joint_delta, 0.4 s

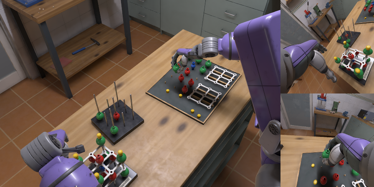R joints 122 99 -109 109 53 -46 79, 460 -510 147, 30 21 -93, 69 -72 7, 28, tips 15 25 124, 24 67 125, 6 69 125, -10 43 56. L joints 103 25 -45 61 76 -85 -24, 645 132 277, 0 0 -100, -62 79 0, 96, tips 15 12 123, 21 -106 124, 4 -106 125, -13 -107 122. Torso joints 459. Base. Camera 246 419 978, 28 -63 -73, -93 -35 -6

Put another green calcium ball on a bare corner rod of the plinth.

R498374539449587501425485t500509498i500495499m500495498r500501500
